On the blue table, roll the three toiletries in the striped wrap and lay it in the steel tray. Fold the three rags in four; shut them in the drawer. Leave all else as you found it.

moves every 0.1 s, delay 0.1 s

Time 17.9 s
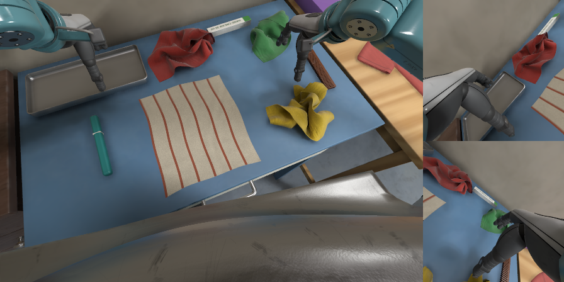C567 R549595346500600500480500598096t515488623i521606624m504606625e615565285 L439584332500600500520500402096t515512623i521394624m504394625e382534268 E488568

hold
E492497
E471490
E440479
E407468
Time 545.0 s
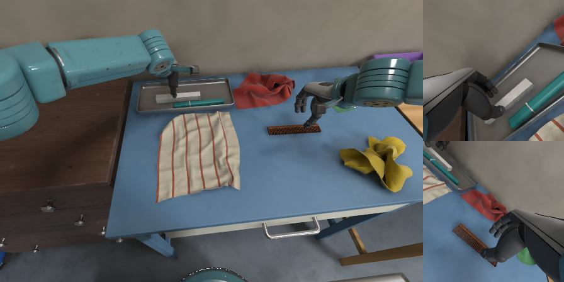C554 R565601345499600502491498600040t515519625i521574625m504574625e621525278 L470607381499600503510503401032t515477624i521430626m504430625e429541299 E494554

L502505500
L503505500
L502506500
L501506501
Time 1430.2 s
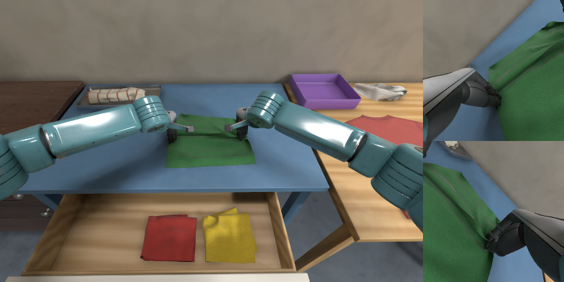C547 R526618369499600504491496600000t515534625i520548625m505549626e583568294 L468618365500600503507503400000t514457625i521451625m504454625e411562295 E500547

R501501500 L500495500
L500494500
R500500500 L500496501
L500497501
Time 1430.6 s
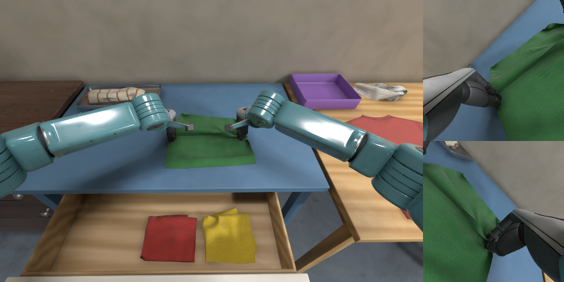C547 R526618369499600503491497600000t515534625i520548625m505549626e583568293 L468616365500600503507503400000t514457625i521451625m504454625e411561295 E500547

hold
Lt501500499i500499500m500496500
hold
hold
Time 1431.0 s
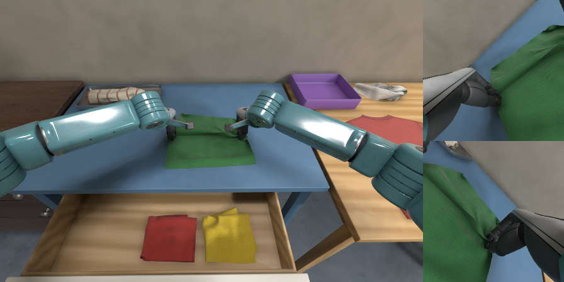C547 R526618368500600503491497600000t515534625i520549625m505549626e583568293 L468616365500600503507503400000t514457625i521450626m504453625e411561295 E500547

Lt501497499i500502499
Lt501495499i500503499
Lm500501500
hold
Lt500497499i500502499m500501500
Lt500498499m500500499
hold
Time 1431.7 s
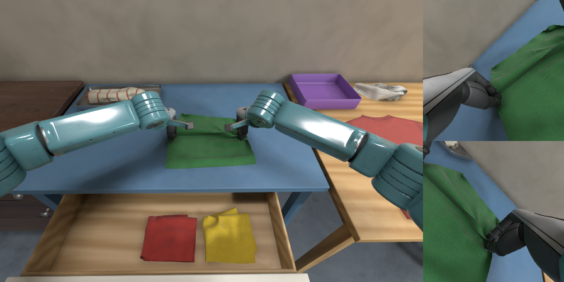C547 R526618368500600503491497600000t515534625i520549625m505549626e583568293 L468616365500600503507503400000t515458625i522449626m504451625e411561295 E500547

Lt501497499
Lt501496498i499503499
Lm500501500
hold
L500500500500501500500t500500499i500499500m500497501
L500499500t500512501i501487502m500490501
L500497501t500523501i500478501m500478501
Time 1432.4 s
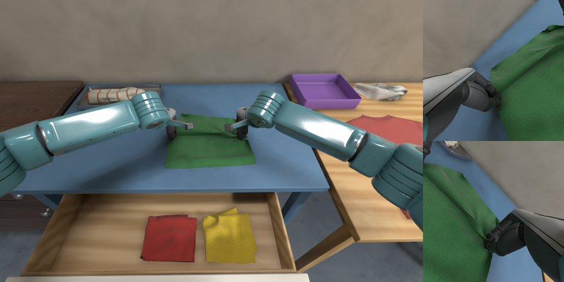C547 R526618368500600503491497600000t515534625i520549625m505549626e583568293 L468616365500600503506503400000t514459624i522448626m504449625e411561295 E500547

L500496501t500523500i500476500m500483500
L500496501499501500500i499486499m500484500
L501497501i499495499
L501497501500501500500t501502500
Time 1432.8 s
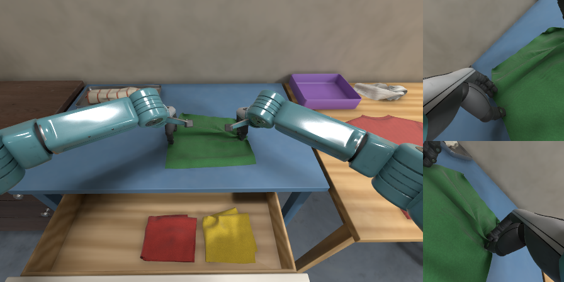C547 R526618368500600503491497600000t515534625i520549625m505549626e583568293 L468614366500600503505503400041t514482624i521424626m504427626e411560295 E500547

L501497501500501500500
L500496501
L500496502499501501500
L500496501
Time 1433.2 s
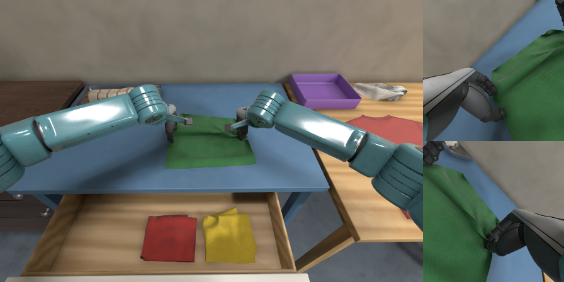C547 R526618368500600503491497600000t515534625i520549625m505549626e583568293 L469612366500600502504502400044t515483624i521424626m504424626e411559295 E500547

L501497501500501500500
L501498502500501500500
L501500503500501500500
L501501504499501500500
